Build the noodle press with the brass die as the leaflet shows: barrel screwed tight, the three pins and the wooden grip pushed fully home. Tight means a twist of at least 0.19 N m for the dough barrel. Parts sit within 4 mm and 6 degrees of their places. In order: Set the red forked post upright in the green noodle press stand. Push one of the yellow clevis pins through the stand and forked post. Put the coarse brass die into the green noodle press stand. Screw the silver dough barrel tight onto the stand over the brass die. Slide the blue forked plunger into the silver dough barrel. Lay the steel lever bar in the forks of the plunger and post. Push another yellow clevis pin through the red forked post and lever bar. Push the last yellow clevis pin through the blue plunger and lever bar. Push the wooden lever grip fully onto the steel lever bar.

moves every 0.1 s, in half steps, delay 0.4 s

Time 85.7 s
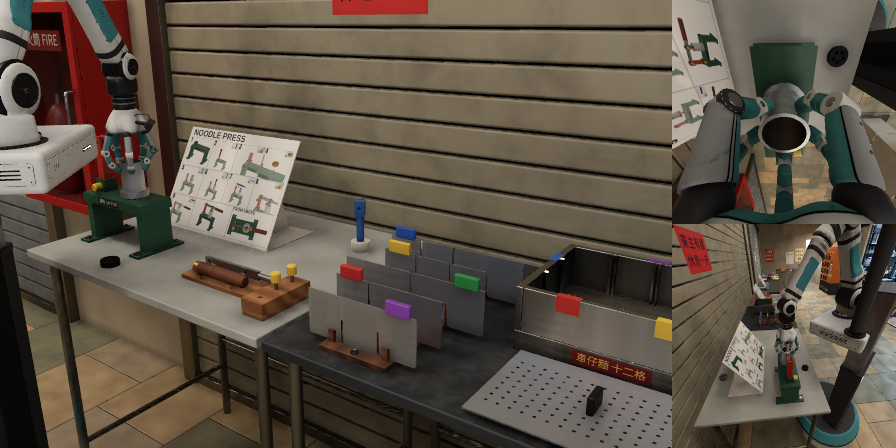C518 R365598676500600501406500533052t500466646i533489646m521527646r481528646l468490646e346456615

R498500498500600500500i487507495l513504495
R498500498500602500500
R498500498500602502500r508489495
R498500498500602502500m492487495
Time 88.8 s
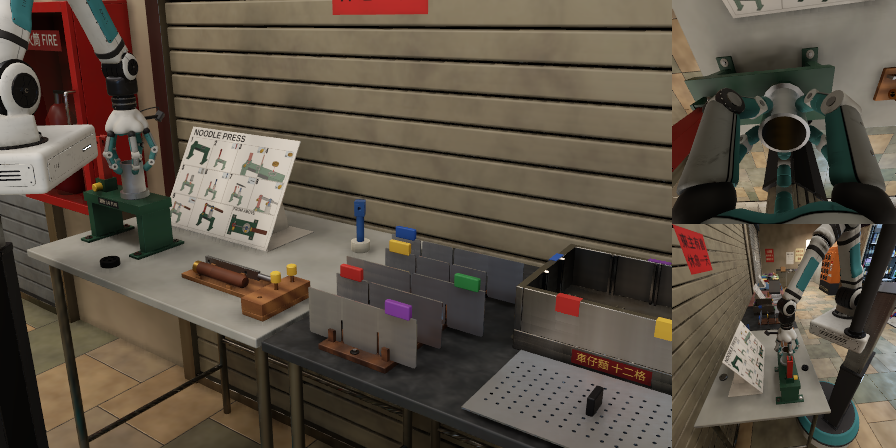C518 R364598676500600500488500401055t500465646i534489647m521529647r479529647l467489646e346456615

R498498498500438500500t500498500m502503500r498503500
R498500498500412500500t500499500r498502500l497499500
R500500498500400500500t500499500
R500498498500398500500
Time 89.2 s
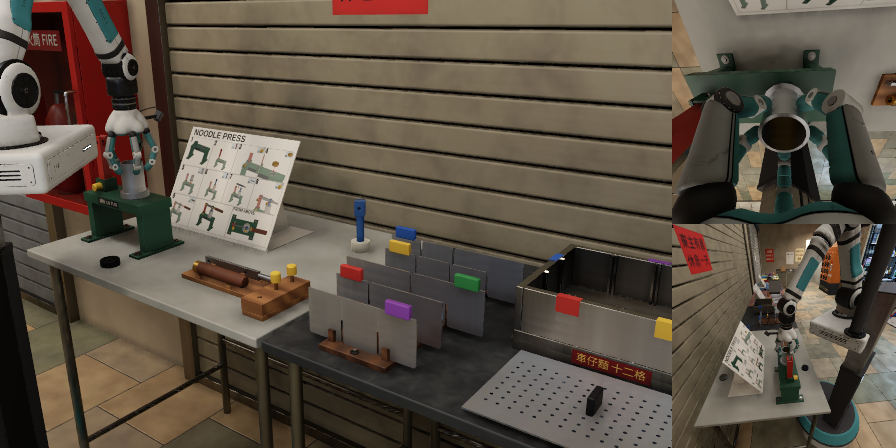C518 R365598676500600501499501400060t500462646i536488647m523530647r478531647l465488647e346456615

R500498498502398500500
R500498498502400500500
R501498496502400498500
R498498498500398498500
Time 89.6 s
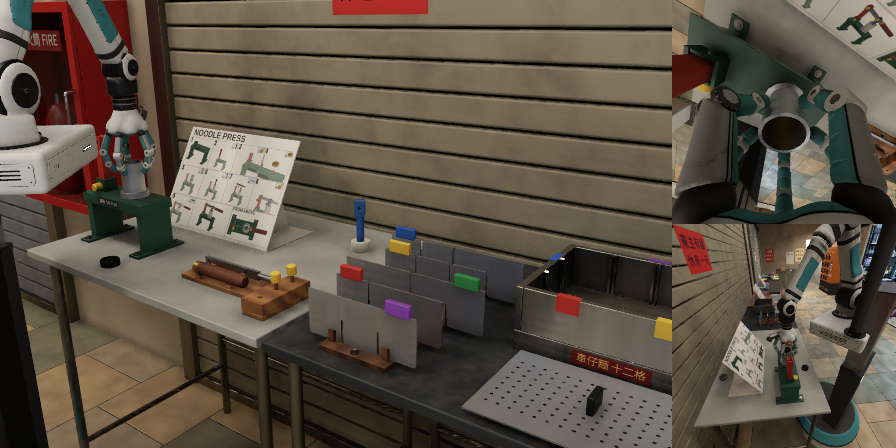C518 R365598676499600500569500428065t500460646i538488647m524533647r476533647l461487647e346456616

R498498498500398500500
R500500498500400500500
R500500498500400500500
R500498498500398500500
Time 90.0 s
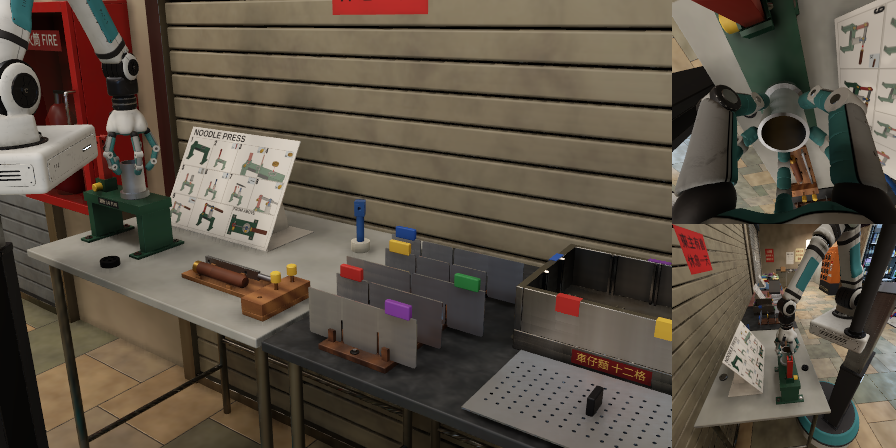C518 R364598676500600500600500497066t500460646i538488647m524533647r476533647l461487647e346456615

R500498498502398500500
R500498498502400500500
R498498498500400500500
R498498498500398498500
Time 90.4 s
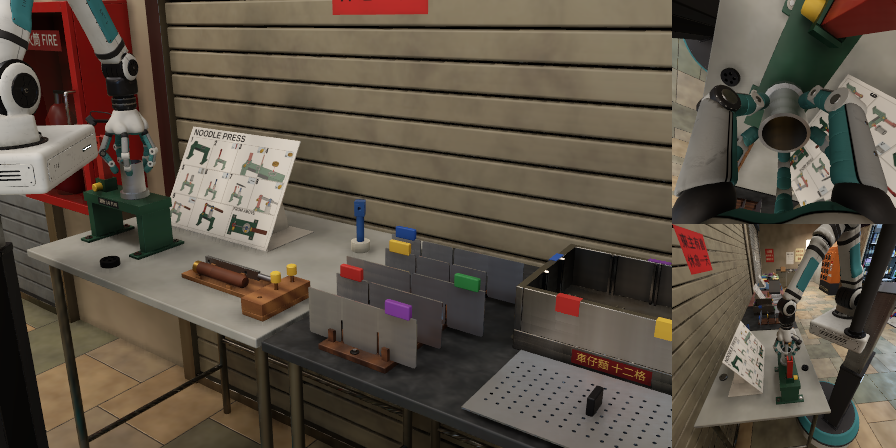C518 R364599676499600500580500561066t500460646i538488647m524533647r476533647l461487647e346456615

R500500498500398498500
R500498498500400500500
R500498498500400500500
R500498498502398500500
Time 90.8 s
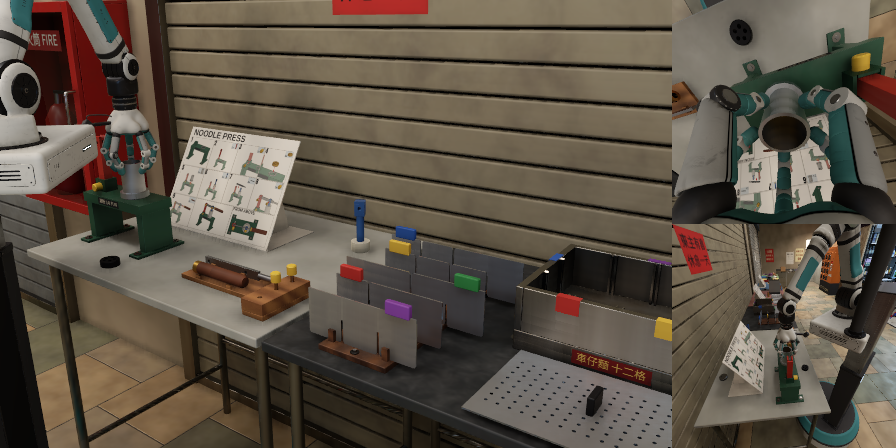C518 R364598676499600500514500599066t500460646i538488647m524533647r476533647l461487647e346456615

R498500498502398500500
R500500498500400498500
R500498498500400498500
R498498498500398500500
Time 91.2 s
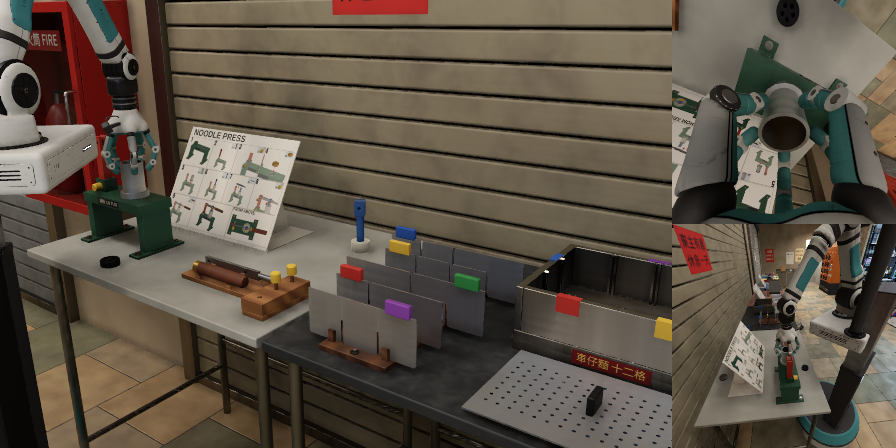C518 R365598676499600500440500580066t500460646i538488647m524533647r476533647l461487647e346456615

R499498496500398500500
R500498498502400500500
R500498498502400500500
R500500498500398500500
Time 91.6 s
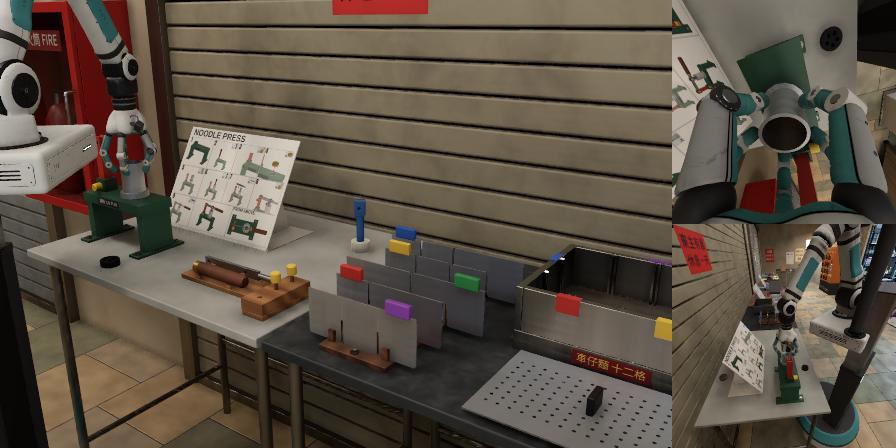C518 R364598676500600500400500505066t500460646i538488647m524533647r476533647l461487647e346456616

R500500498500398498500
R500498498502426500500
R499498496502468500500
hold
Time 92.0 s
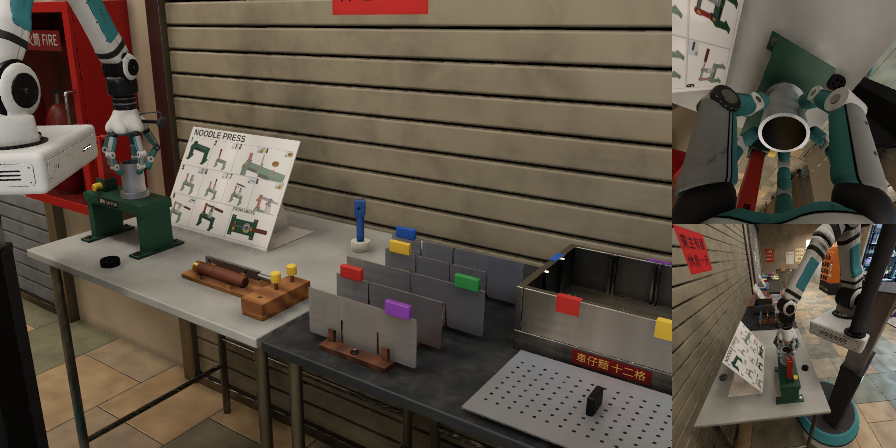C518 R365598676499600500419500441066t500460646i538488647m524533647r476533647l461487647e346456616

R500498498
hold
hold
Rt500501500i498500500m498498500r501498500l502501500
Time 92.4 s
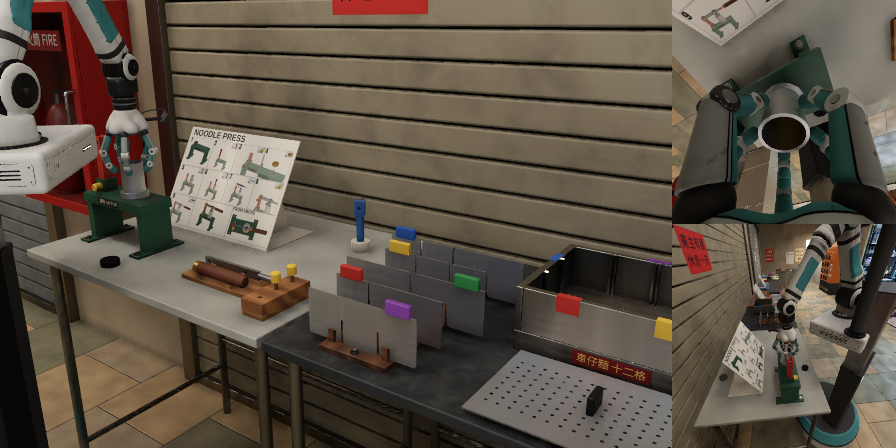C518 R364599676499600501452500412066t500460646i538488647m524533647r476533647l461487647e346456615

R498500498500502500500t500505500i495501500m496495500r504495500l505502500
R498500498500504500500t500508500m497496500l508503500
R500500498500508500500t500504500i495502500m497496500r503496500l505502500
R500498498500520500500i495502500m497496500r503495500l505502500
R500498498500536500500t500501499i498501499m498498499r501497499l503500499
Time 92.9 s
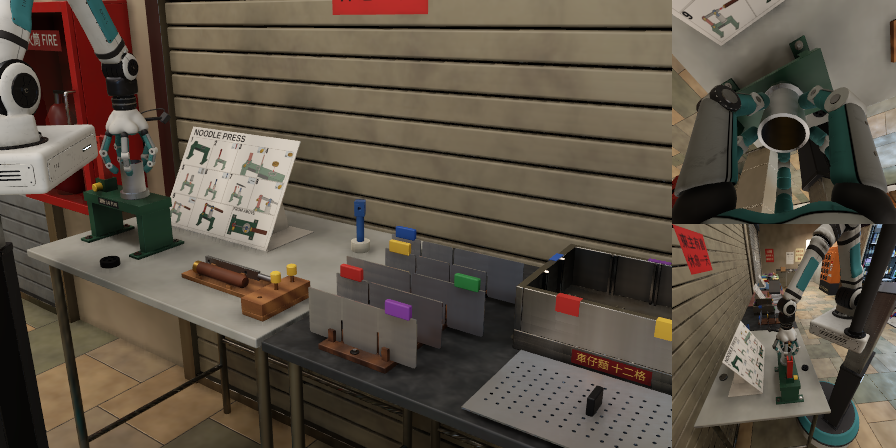C518 R365598676500600501451500413064t500460646i538488647m524532647r476533647l462488647e346456615

R500500498500564500500t500506498i493502497m495494497r504493497l508502497
R500500498500588500500t500510497i488504495m492490495r507489495l513503495
R500498498500598502500t500511496i487505494m491489494r509488494l515504494
R500498498500602502500t500510497i487504495
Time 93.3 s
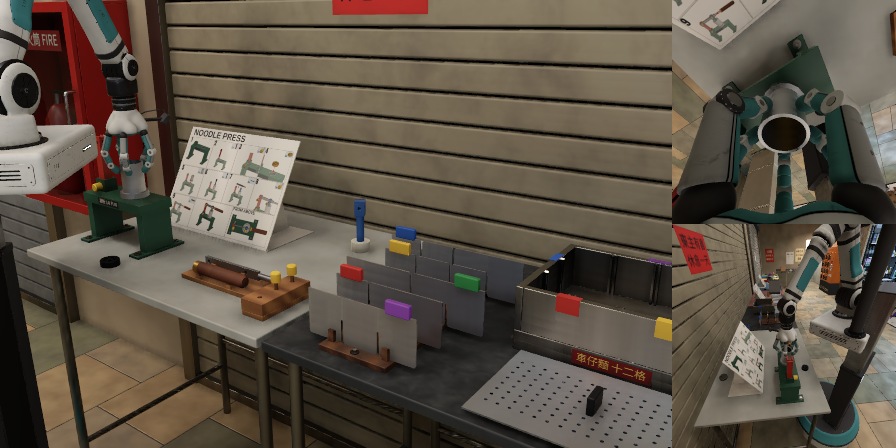C518 R365599676500600501441500419055t500464647i534489647m521528647r480529647l466490647e346456615

R500498498498602500500m492489495
R498496498498602500500t500509497r508488495l514503495
R498496498500602500500
R500496498500602502500
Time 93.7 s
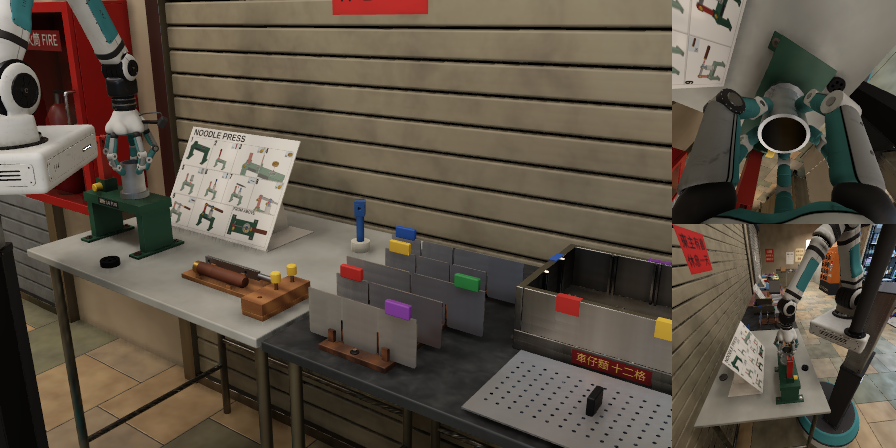C518 R365599676499600501401499483052t500466646i533489646m520528646r480528646l468490646e346456616

R500496498500600502500
R500496498500600500500
R498496498500602500500
R498496498500602502500
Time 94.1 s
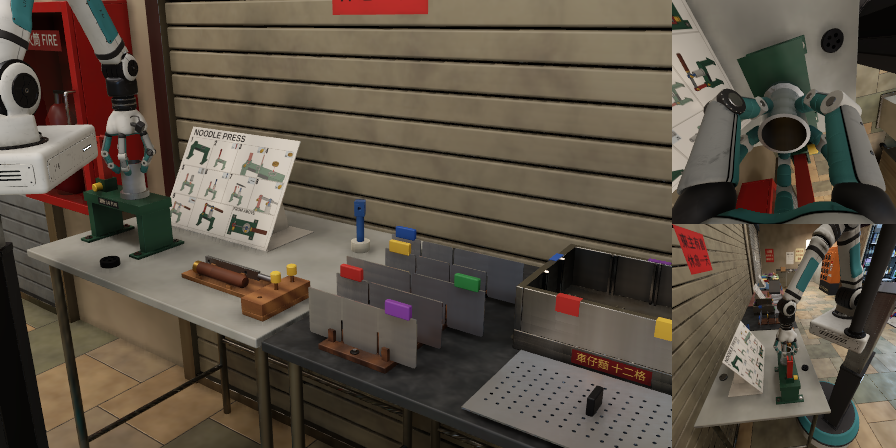C518 R365599676500600500413500549052t500466646i533489646m520528646r480528646l468490646e346456616

R500496498500602502500
R500496498500602500500
R498496498500602500500
R498496498500602502500
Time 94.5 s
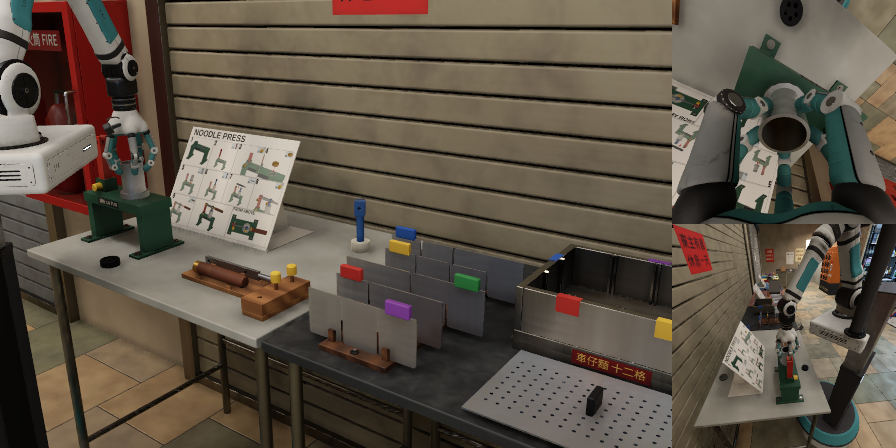C518 R365599676500600500472500596052t500466646i533489646m520528646r480528646l468490646e346456616

R500496498500600502500
R500496498500600500500
R498496498500602500500
R498496498502602500500
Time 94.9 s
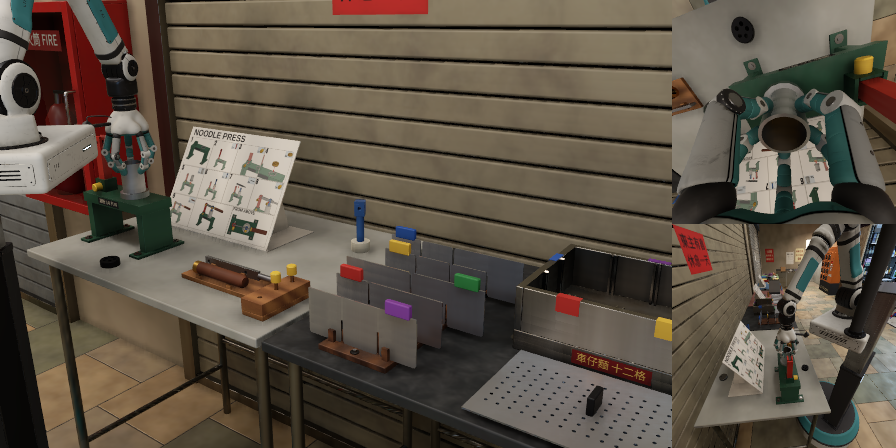C518 R365599676500600500548500588052t500466646i533489646m521528646r480528646l468490646e346456616

R500496498502602500500
R500496498500602500500
R500496498500600500500r507488495l514502495
R500496498500600500500
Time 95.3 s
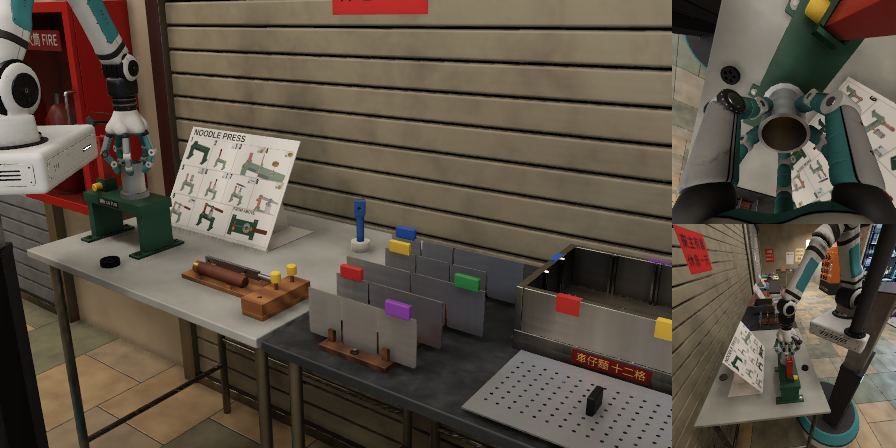C518 R365599676499600500596501529052t500466646i533489646m521528646r480528646l468490646e346456616

R500496498500602500500
R500494498500602500500
R500494498500602500500
R500496498500602500500
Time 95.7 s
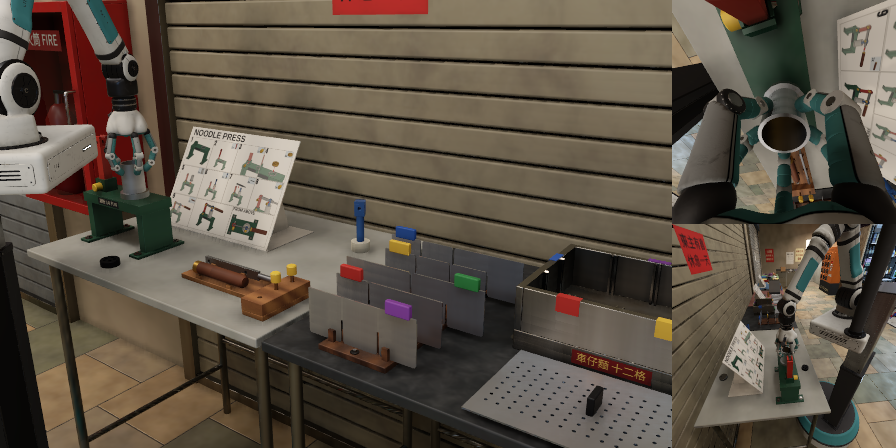C518 R365599676500600500589501453052t500466646i533489646m521527646r480527646l468490646e346456616

R500494498500600500500
R500494498500574500500
R500494498500532500500
hold
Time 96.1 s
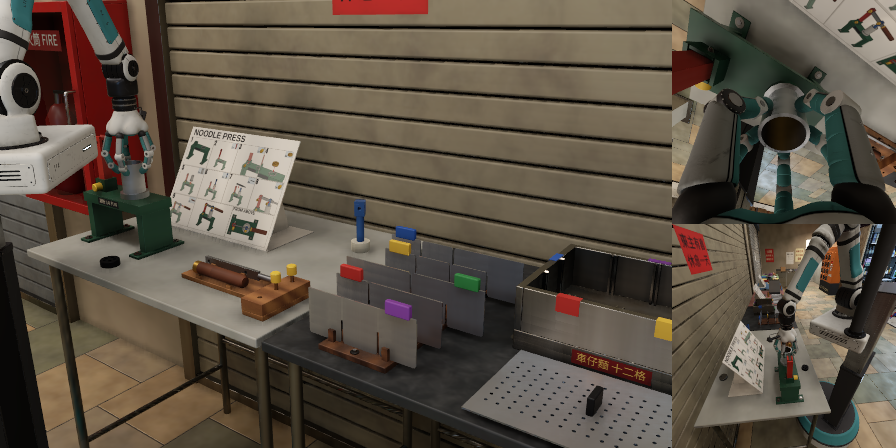C518 R365599676499600500530500404052t500466646i533489646m520527646r480527646l468489646e346456616

hold
Rt500507498i491503497m494492497r505492497l510502497
Rt500502499i497501499m498498499r502498499l503501499
R500494498500498500500t500499500i501500500m501500500r500501500l499500500
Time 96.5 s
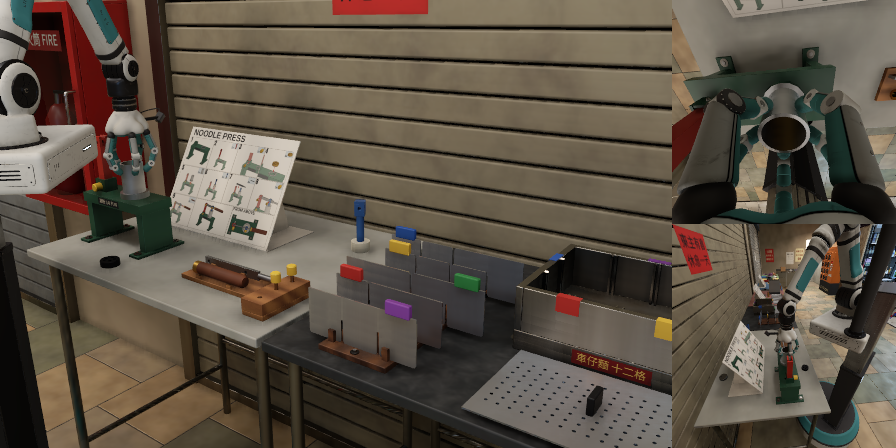C518 R364599676499600500487500401052t500466646i533489646m520527646r480527646l468489647e346456616

Rm501500500
R498496498500496500500t500499500m501500500r500501500
R498498498500492500500t500499500i501499500m501501500l500500499
R500500498500482500500t500497500i503499500m502503500r498502500l497499500
R500500498500466500500t500496500i505498500m503504500r497504500l495498500
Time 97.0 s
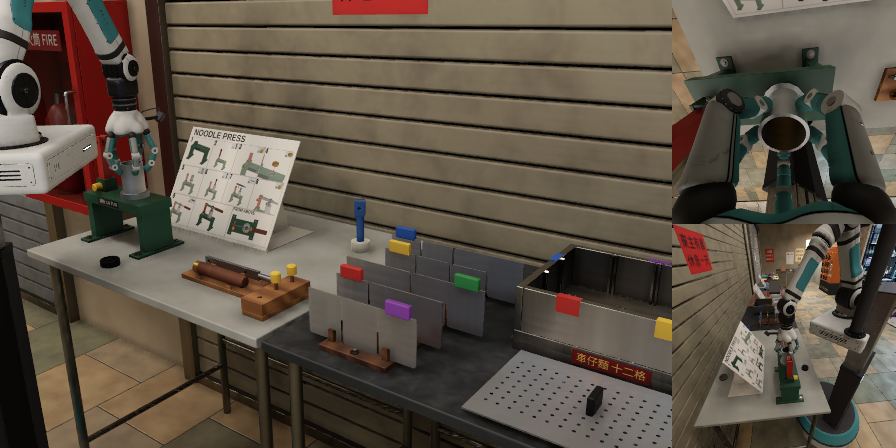C518 R365599676499600500488500401056t500464647i534489647m521529647r479529647l466489647e346456616

R501498496500438500500i504499500
R499498496500412498500t500498500m501502500
R498500498502400498500
R498500498502398500500
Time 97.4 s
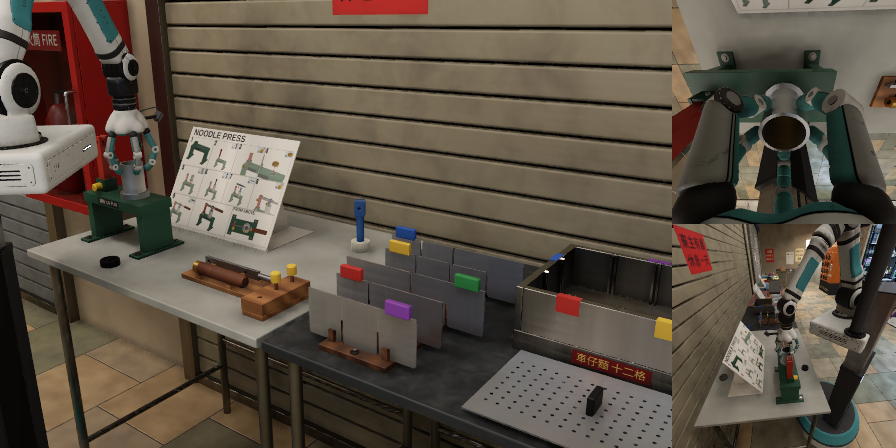C518 R365599676499600500503500400061t500461647i537488647m523531647r478531647l464488647e346456616

R501498496500400500500
R500498498500400500500
R500498498500398500500
R500498498500398500500
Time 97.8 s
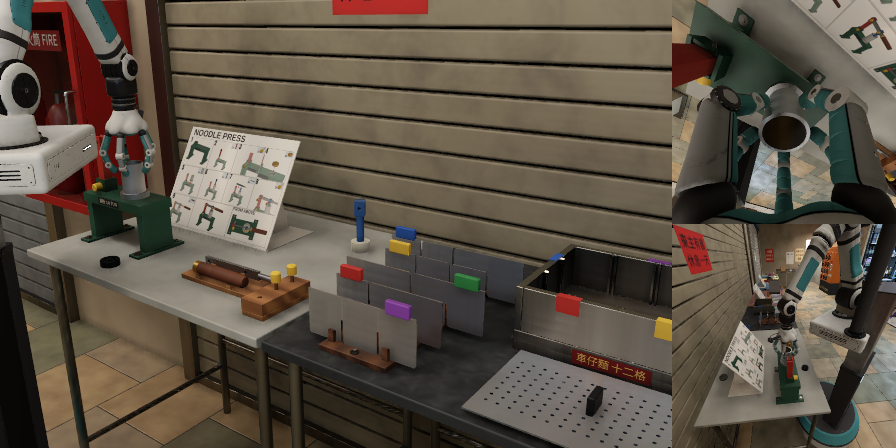C518 R364599676500600501569501428066t500459647i539487647m524533647r476533647l461487647e346456615

R500498498500400500500
R500498498502400500500
R500498498502400500500
R500498498500400500500
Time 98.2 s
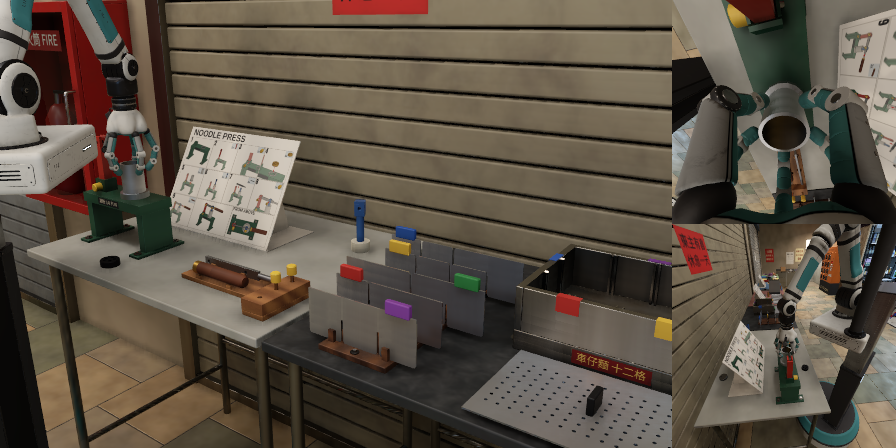C518 R364599676499600500600501506066t500459647i539487647m524533647r476533647l461487647e346456616

R498500498500398498500
R498500498502398498500
R500498498500400500500
R500498498500400500500
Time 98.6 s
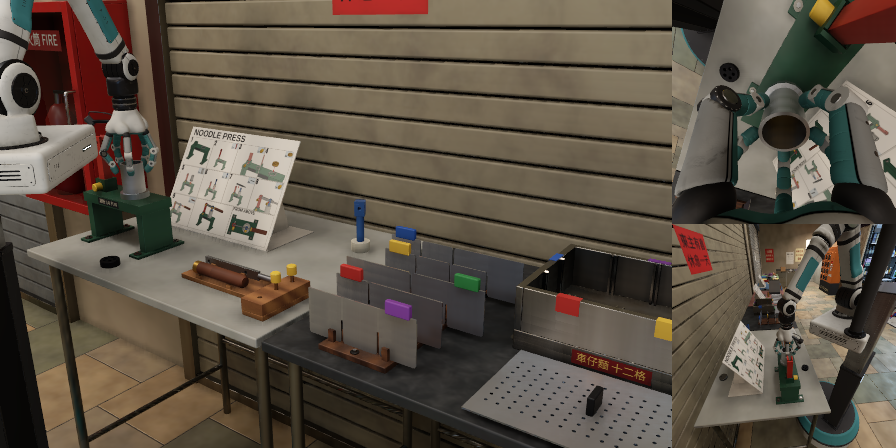C518 R365599676499600500574501567066t500459647i539487647m524533647r476533647l461487647e346456615

R500498498500398500500
R500498498500398500500
R500498498502400500500
R498500498502400498500
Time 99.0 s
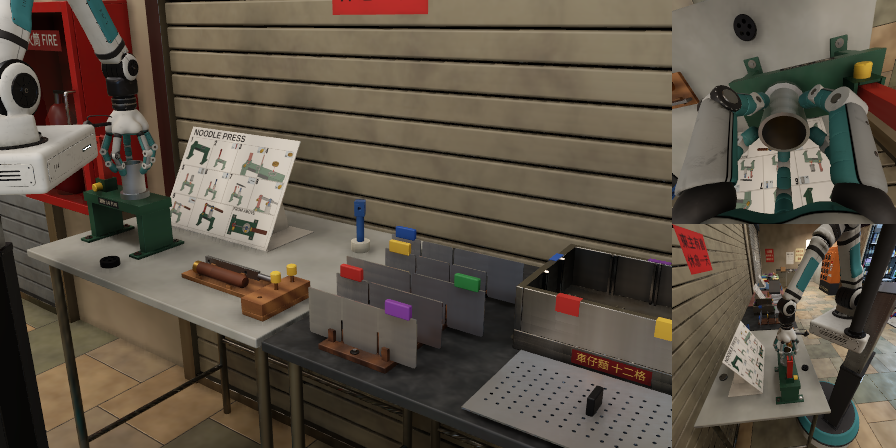C518 R364599676499600500505500600066t500459647i539487647m524533647r476533647l461487647e346456616

R498498498500398498500
R498498498500398500500
R500498498500400500500
R501500496502400500500
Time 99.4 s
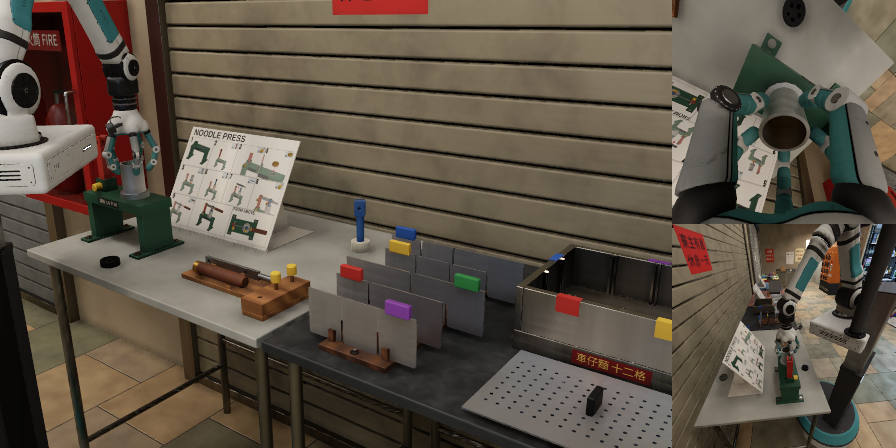C518 R365599676499600501434499575066t500459647i539487647m524533647r476533647l461487647e346456616

R500498498502398500500
R500498498500398498500
R500498498500400498500
R498500498502400500500
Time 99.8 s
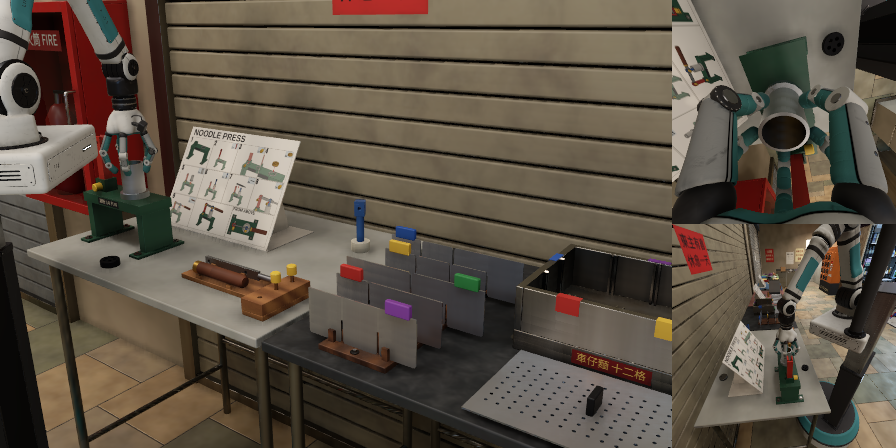C518 R364599676499600500400499496066t500459647i539487647m524533647r476533647l461487647e346456616

R498498498502400500500
R501498496500426500500
R500498498500468500500
hold
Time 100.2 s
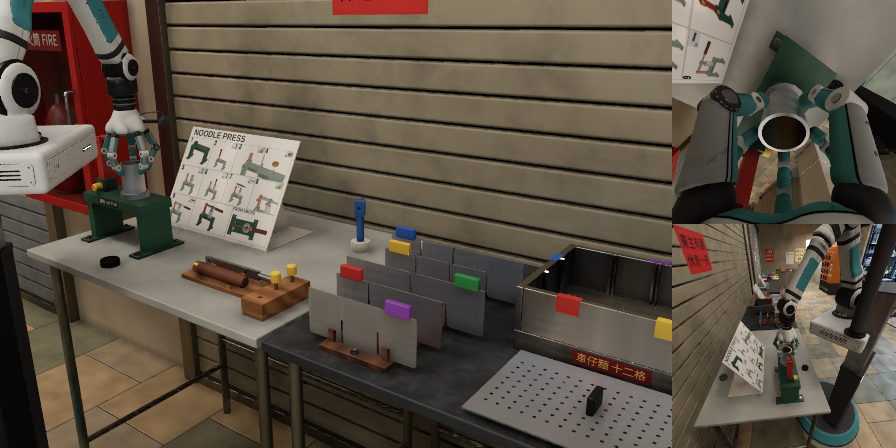C518 R364599676499600500425500434066t500459647i539487647m524533647r476533647l461487647e346456616

hold
Rm499499500r501499500l501500500
R501500496t500504500i496501500m497496500r503496500l504501500
R501500496500502500500t500507500i493502500r504495500l507503500
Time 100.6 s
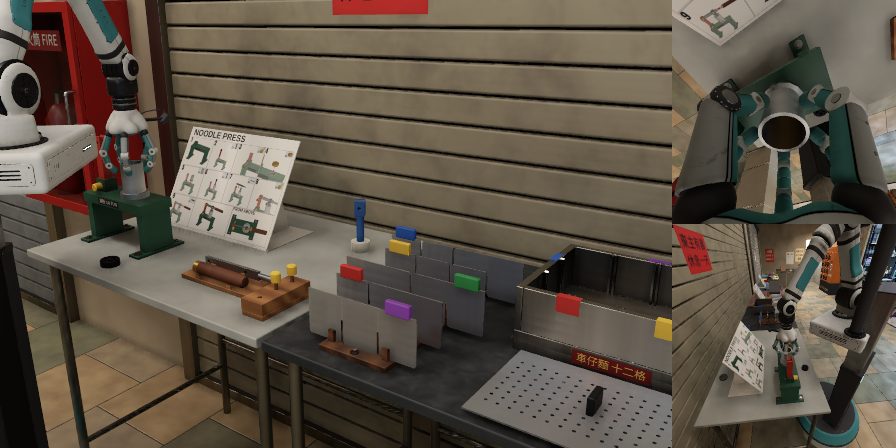C518 R364599676499600500450500413066t500459647i539487647m524533647r476533647l461487647e346456616

R500500498500504500500t500505500i490503500m497495500r504495500l505502500
R498500498500506500500t500505500i495502500m497495500r504495500l505502500
R498498498500518500500t500499500i499500500m497495500r501499500l501500500
R498498498500536500500t500503499i495502498m497497498r503495498l505501498
R500500498500562500500t500508497i489504496m494493496r505491496l510503496
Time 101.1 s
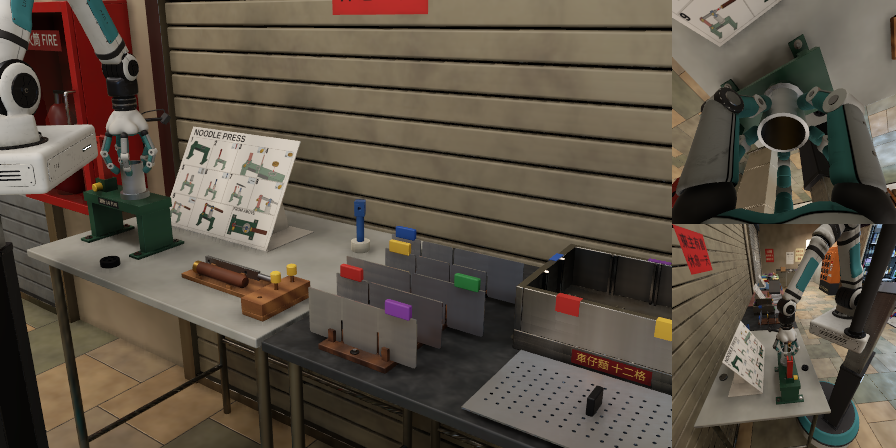C518 R365599676499600500449500414056t500464647i534489647m521529647r479529647l466489647e346456616

R500500498500586500500t500512496i485506494m491490494r508487494l515504494
R500498498500596500500i485505494
R500498498500598500500
R500498498500598500500m492489495
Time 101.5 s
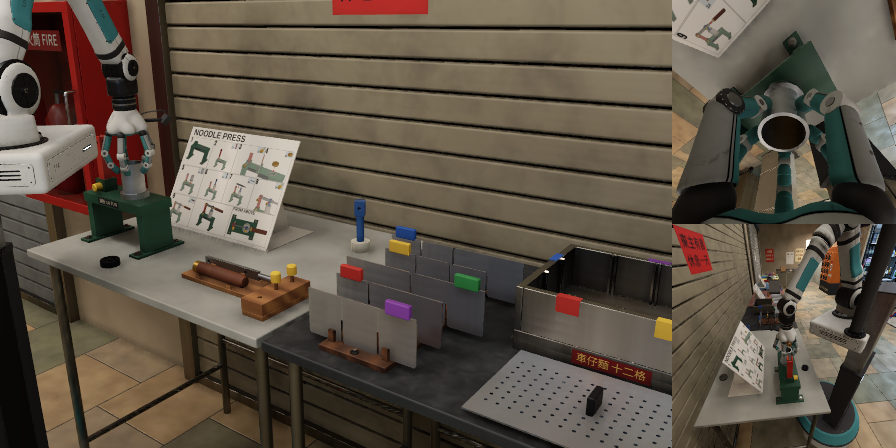C518 R364599676499600500427500432053t500465647i533489647m521527647r480528647l467489647e346456616

R500498498500596502500
R500498498500596502500
R500496498498598500500
R500496498498598500500
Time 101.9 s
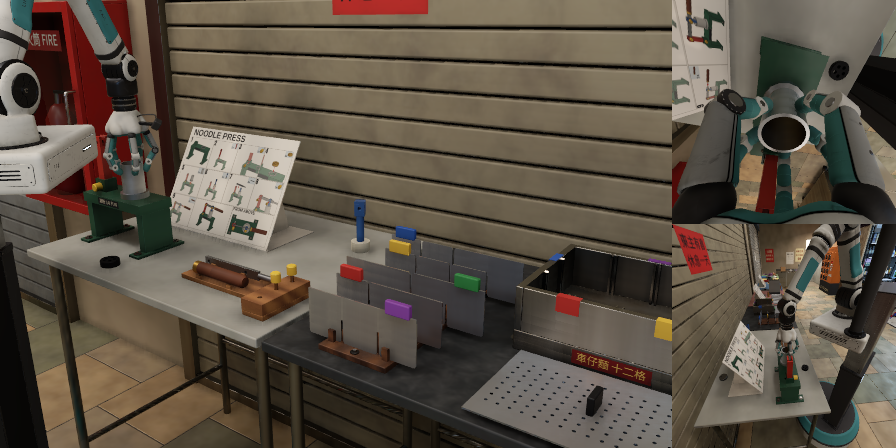C518 R365599676500600501400500500052t500466646i532490646m520527646r480528647l467490646e346456616

R500498498500598502500
R500496498500598502500
R500496498500596500500
R500496498500596500500
